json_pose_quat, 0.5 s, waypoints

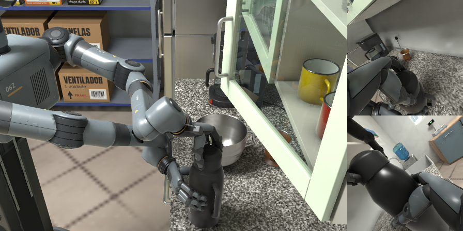R 703 38 139, 98 15 -16, 15 -99 1, 96, tips 17 -11 122, 29 108 121, 6 104 126, -18 107 121. L 708 34 267, 30 -6 -95, -24 -97 -1, 71, tips 17 -3 124, 27 -89 125, 6 -93 125, -16 -85 121. Camera 912 -745 963, -31 76 -57, 93 37 -1
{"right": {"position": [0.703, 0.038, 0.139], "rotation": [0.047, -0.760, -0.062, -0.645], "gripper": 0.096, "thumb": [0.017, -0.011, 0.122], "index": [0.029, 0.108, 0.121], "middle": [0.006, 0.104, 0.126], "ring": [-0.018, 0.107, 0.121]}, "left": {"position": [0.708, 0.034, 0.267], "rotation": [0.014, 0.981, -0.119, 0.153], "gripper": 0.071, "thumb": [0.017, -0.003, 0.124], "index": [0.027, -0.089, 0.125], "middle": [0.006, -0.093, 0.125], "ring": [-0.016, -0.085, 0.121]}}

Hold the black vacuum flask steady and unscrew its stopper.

{"right": {"rotation": [0.048, -0.762, -0.060, -0.644], "gripper": 0.086, "thumb": [0.016, 0.019, 0.124], "index": [0.032, 0.084, 0.126], "middle": [0.006, 0.077, 0.125], "ring": [-0.022, 0.096, 0.123]}, "left": {"position": [0.707, 0.035, 0.268], "rotation": [-0.001, 0.988, -0.031, 0.152], "gripper": 0.056, "thumb": [0.022, -0.048, 0.115], "index": [0.025, -0.063, 0.122], "middle": [0.006, -0.077, 0.123], "ring": [-0.016, -0.080, 0.121]}}
